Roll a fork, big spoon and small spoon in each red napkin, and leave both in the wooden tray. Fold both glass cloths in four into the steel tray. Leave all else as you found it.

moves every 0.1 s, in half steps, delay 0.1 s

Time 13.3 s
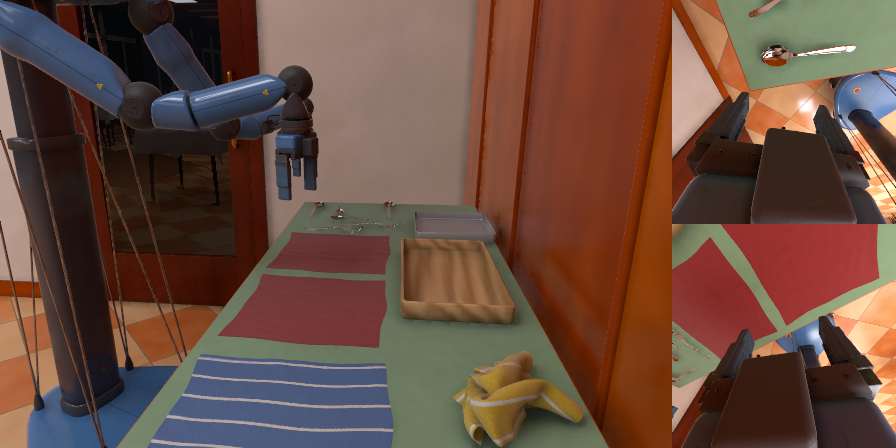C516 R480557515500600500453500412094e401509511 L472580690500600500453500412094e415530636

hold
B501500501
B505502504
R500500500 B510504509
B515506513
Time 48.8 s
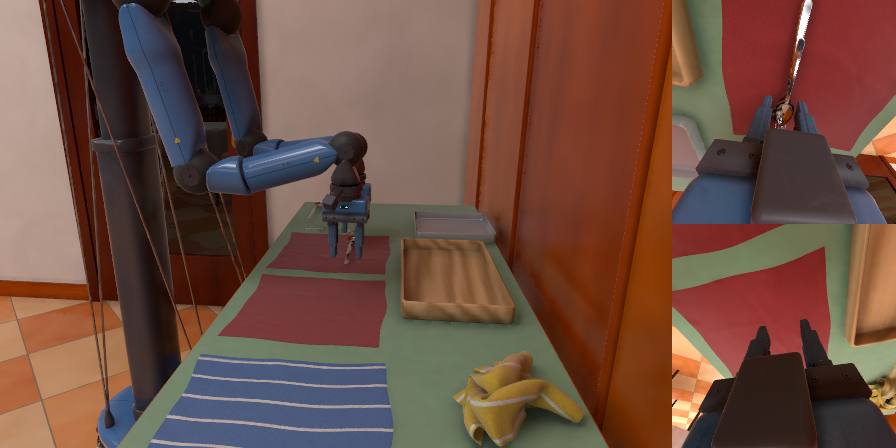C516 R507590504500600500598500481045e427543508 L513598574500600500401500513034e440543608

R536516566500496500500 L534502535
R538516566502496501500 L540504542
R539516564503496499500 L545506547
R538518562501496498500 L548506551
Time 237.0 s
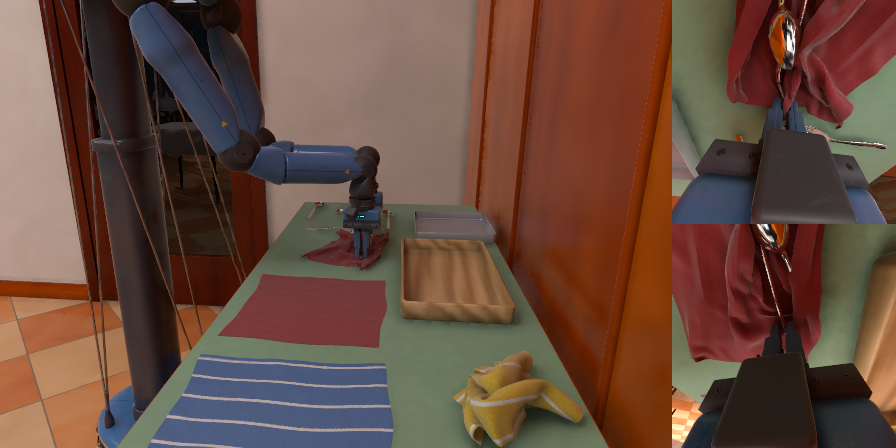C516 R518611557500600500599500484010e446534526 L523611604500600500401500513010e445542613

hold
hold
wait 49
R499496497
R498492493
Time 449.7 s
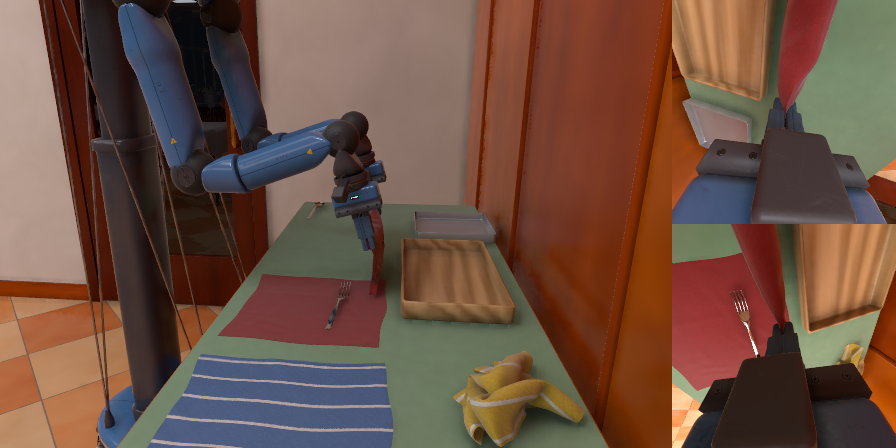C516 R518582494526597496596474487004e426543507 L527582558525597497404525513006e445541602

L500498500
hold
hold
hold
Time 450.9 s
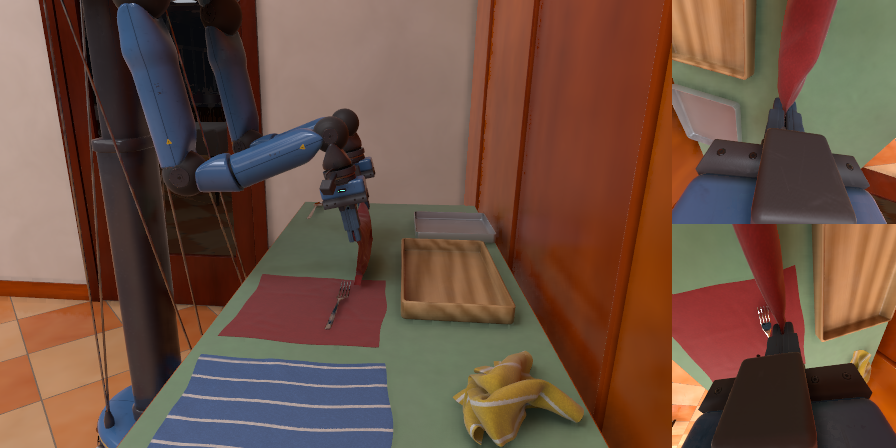C516 R509581509522598497597478487004e419544509 L518581573522598497403522513006e436544609

R462498561502500507500 L462498561502500507500
R462498559502500507500 L462498559502500507500
R466498556502500507500 L466498556502500507500
R468498548502500507500 L470498549502498507500
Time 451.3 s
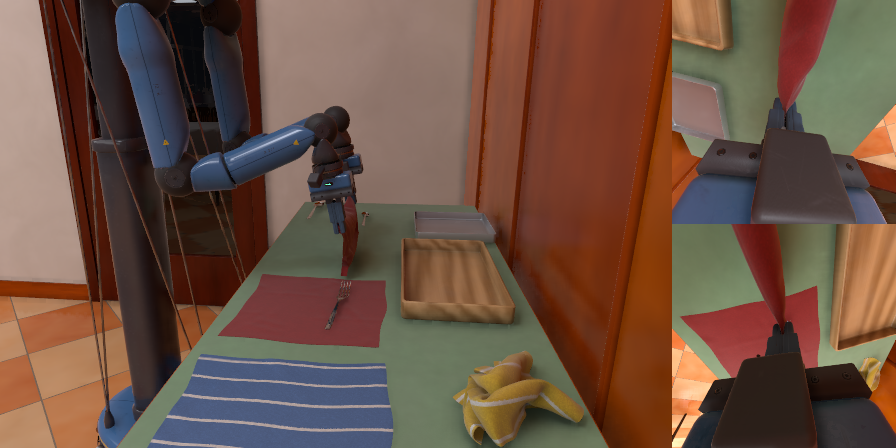C516 R501581522517599497598483487004e416544511 L510581586517599498402517513006e428545614

R471500541502498507500 L473500541502498507500
R475502536502498507500 L475502536502500507500
R478504533501500509500 L476504532501500509500
R477506530502500511500 L477506530501500509500
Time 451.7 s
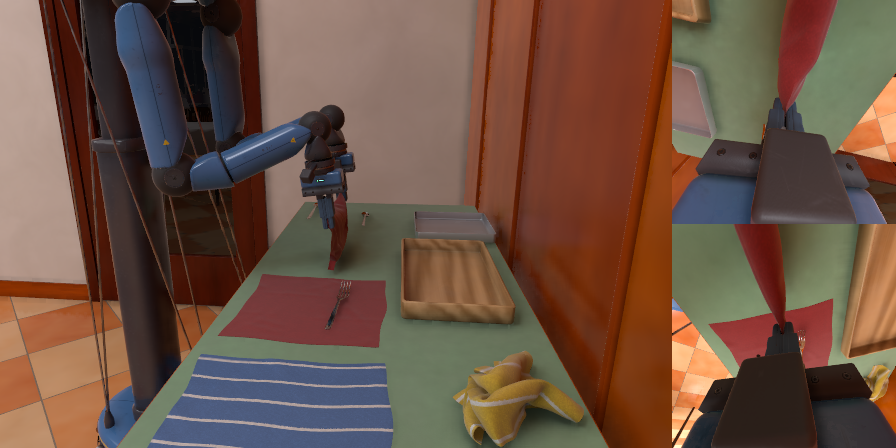C516 R495581530511599498599489487004e415544511 L504581595511599498401511513006e423545616

R480510527502500511500 L479510529503500510500
R485512520501500509500 L484512522503500510500
R489514513502500507500 L489514513501500509500
R498516506 L499516504500500506500
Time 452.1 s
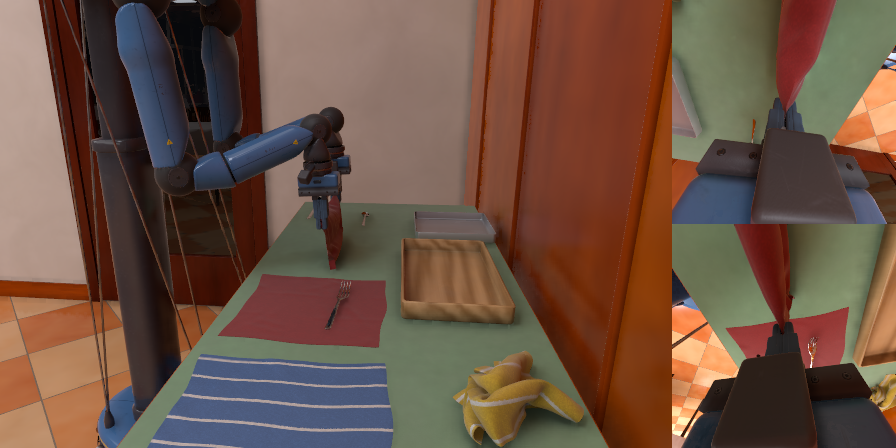C516 R492583535505600499599495487004e415544512 L500584599505600499401505513006e422545616

R508518501501500503500 L508518501
R516522497501500503500 L516520497501500503500
R520526497499500502500 L520524497
R527526497499500502500 L527526497
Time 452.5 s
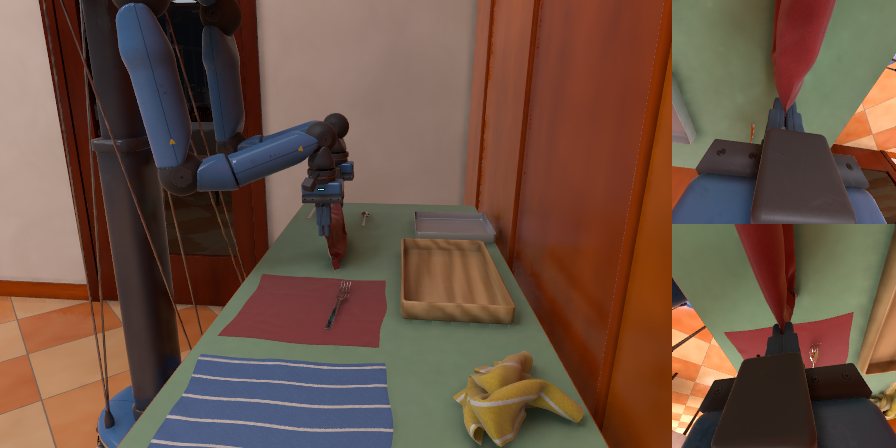C516 R494588535502600500599498487004e417544512 L503588599502600500401502513006e424545615

R527526495 L529528497499500502500
R527526495499500502500 L527526497
R527526497 L527524497501500503500
R527524497501500503500 L525524496
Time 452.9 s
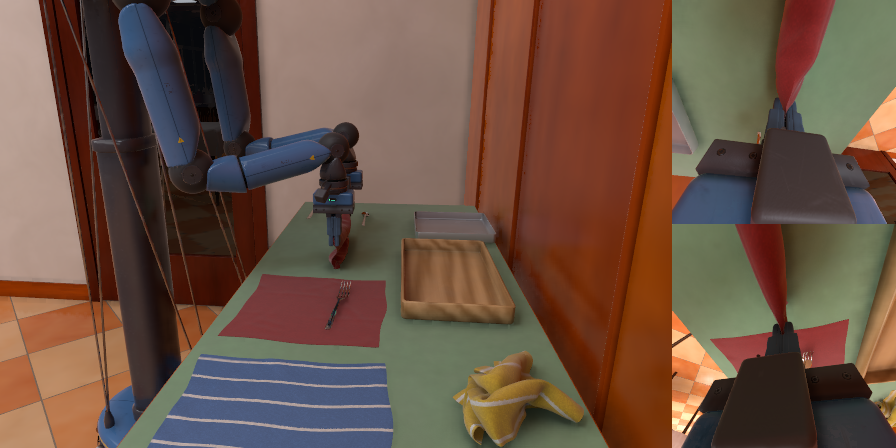C516 R501595534500600500599500487004e424543514 L509595598499600500401499513006e432544614

R525522496501500503500 L525522496501500503500
R524522498501500504500 L524522498501500504500
R525522496501500504500 L527522497501500504500
R525522496501500504500 L527522497501500504500
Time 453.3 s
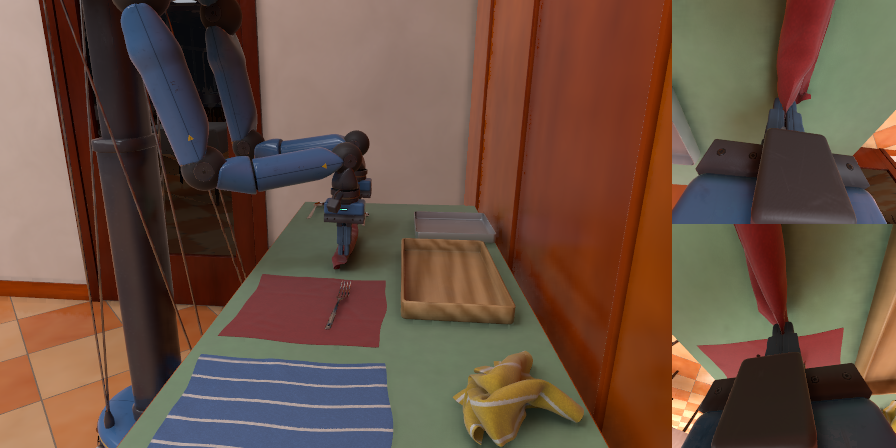C516 R507601533497600500599503487004e431541515 L515601598496600501401496513006e439543613

R524522498501500504500 L524520498501500504500
R524518498501500504500 L522518497
R520516497 L522518497499500504500
R520516497501500503500 L520516497501500504500
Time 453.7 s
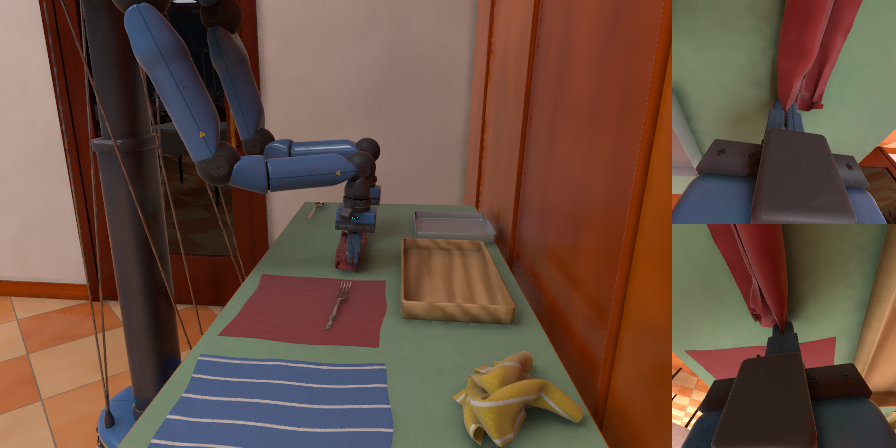C516 R512605533493600501599507487004e438539516 L521606597493600501401493513006e446541611

R520516497501500504500 L518514498501500503500
R520514497 L518514498501500503500
R516512497501500503500 L518514498
R513510498501500503500 L516510497499500502500
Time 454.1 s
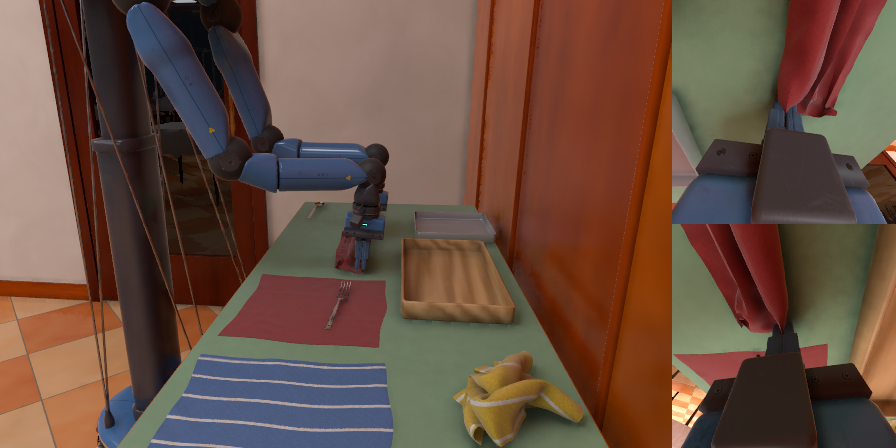C516 R516609532491600501599510487004e444536516 L525609596491600502401491513006e452540610

R511508500 L511508498
hold
R501502498 L502500501500500500500
L500500500
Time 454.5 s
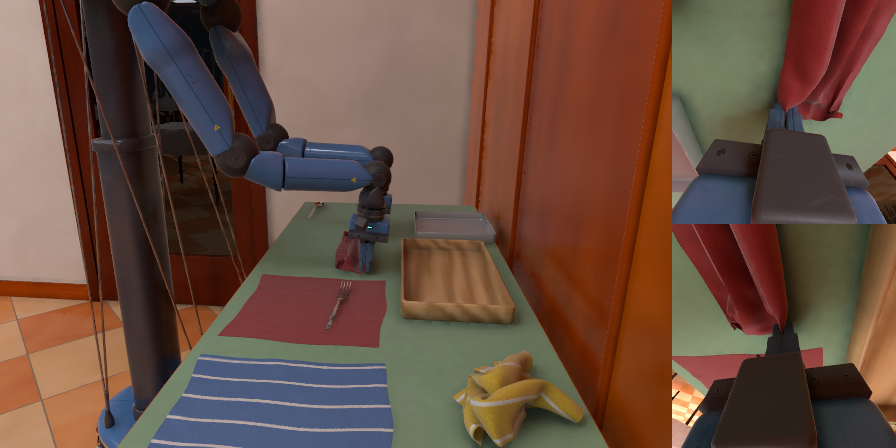C516 R518610532490599502599510487004e447535517 L526610596490599501401490513006e455539610

L500500500
hold
R500502500
R500502500499500502510 L500500500500500500507
R500502500499500502509
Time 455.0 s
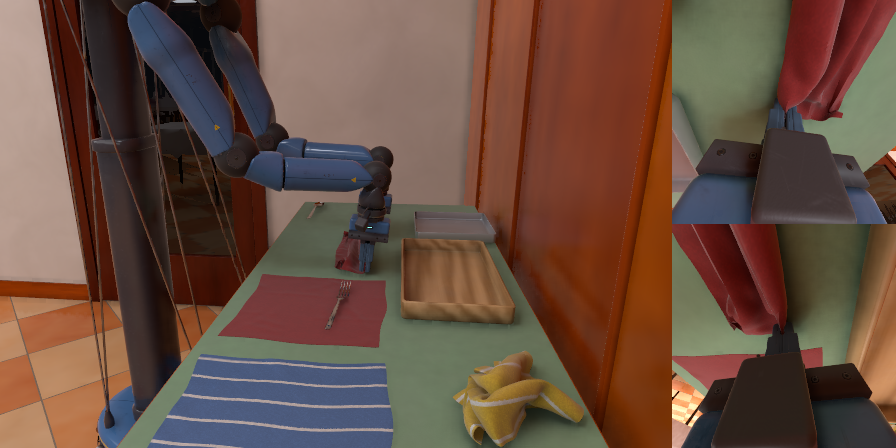C516 R518610532490599502599510487004e447535517 L526610596490599501401490513006e455539610

R498500499500500500522 L500498500500500500520
R498498499 L500496500
R500492500 L500490500
R500480500 L500480500
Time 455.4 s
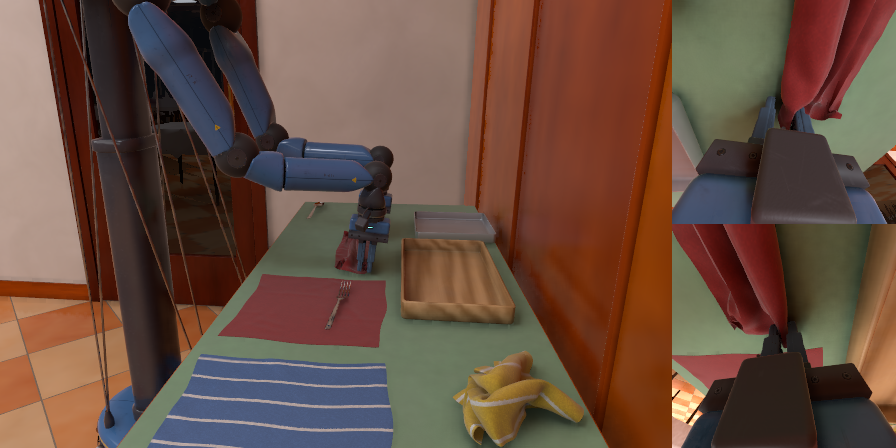C516 R518609532490599502599511487014e447535517 L526609596490599501401490513026e454539610

R496470499 L497472501
R496462499 L497462501
R496462501 L495460502
R496468501 L495468502
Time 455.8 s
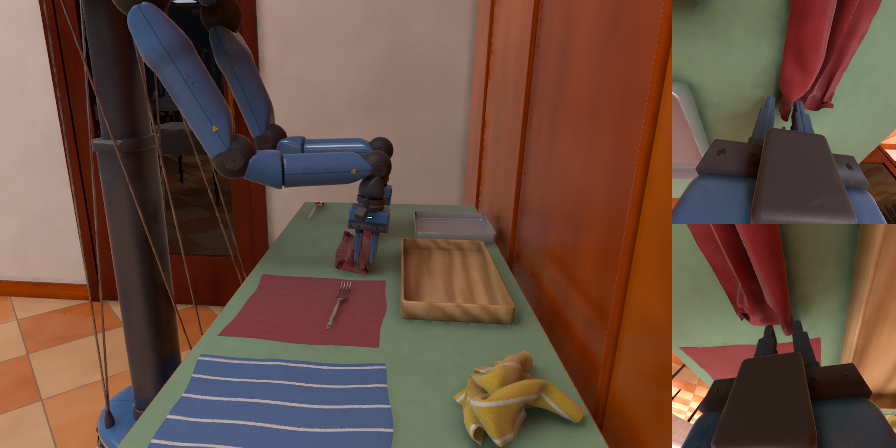C516 R517601532490599502599510487026e445536516 L526601596490600501401490513026e453539610

R493478502500500500504 L492480499500500500504
R485488505499500497500 L484488497
R476496513499500496508 L474496495499500497508
R467498520500500494500 L463498491498500493500
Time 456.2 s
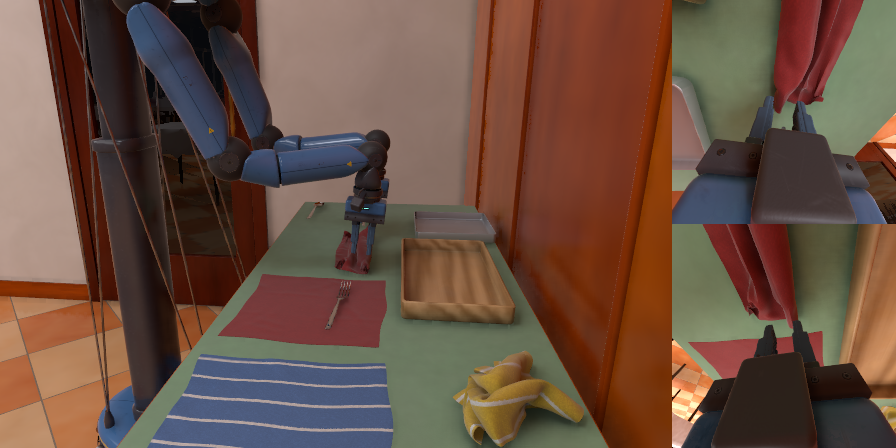C516 R515598533491600501599509487031e443537516 L523598596491600501401491513034e451540610

R462498525498500493504 L455498489499500491504
R459498526499500491500 L451498489499500491500
R464500524499500491504 L455500489499500491504
R472500520498500493500 L465500490500500494500
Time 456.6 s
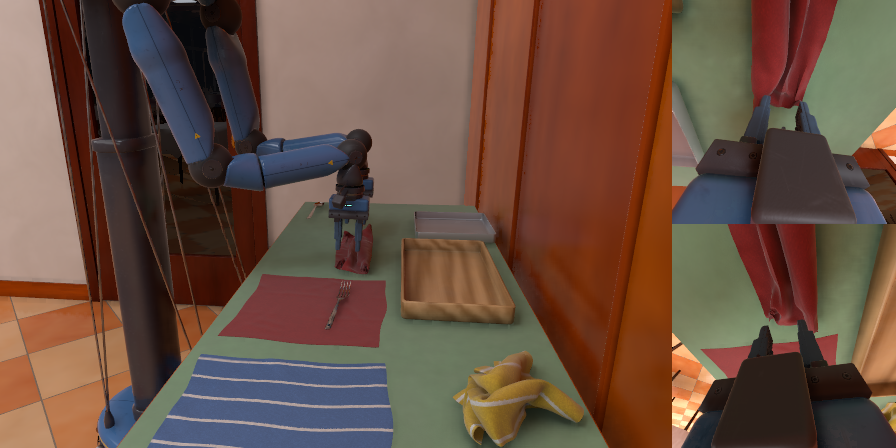C516 R506598539498600500599502487042e430542516 L512598593498600500401498513042e436544613

R483500513 L477500494499500496500
R492502506
hold
hold
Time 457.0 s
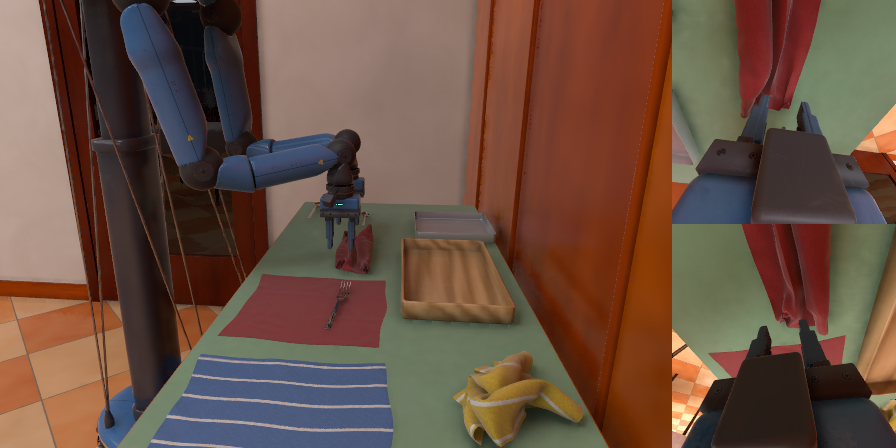C516 R503598540500600500599500487042e428542516 L509598593500600500401500513042e432544613

hold
R498504499 L497506503500500500496
R497512497 L493514508500500500493
R495520496 L490522509
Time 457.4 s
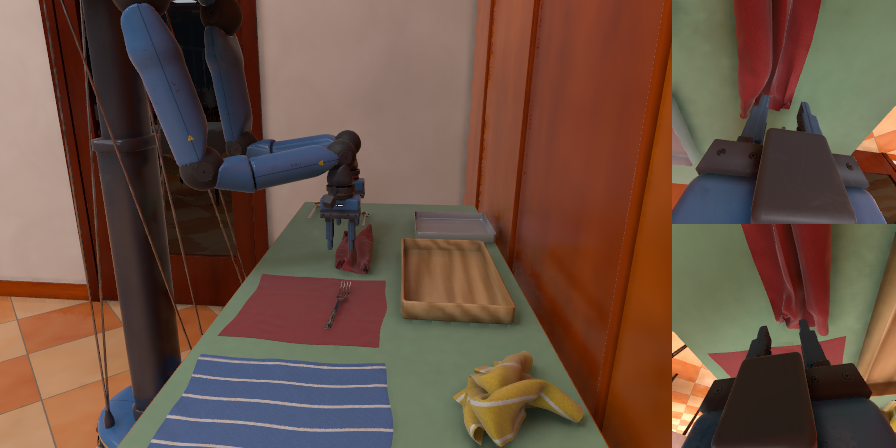C516 R503599540500600500599500487042e428542516 L509599593500600500401500513042e432544613

R495522496501500498492 L492524510500500500492
R495522496 L495524509
R497524497500500500500 L495524507
R499522497 L497522503
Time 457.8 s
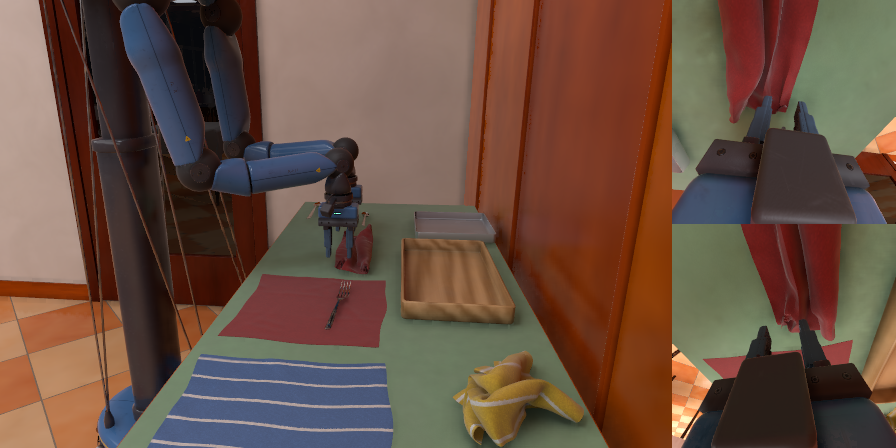C516 R502605539500600500599500487041e426543515 L507605595500600500401500513034e430544614

R500522500 L497522501
R500522500 L500520500
R500520500 L500520500500500500497
R500518500 L500516500
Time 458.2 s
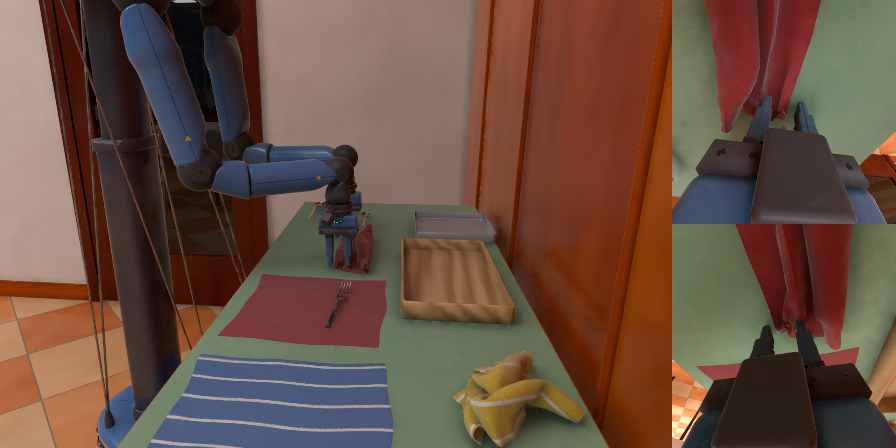C516 R502610539500600500599500487034e426542515 L507610595500600500401500513034e430544614

R500514500 L500512500
R500506500
hold
hold
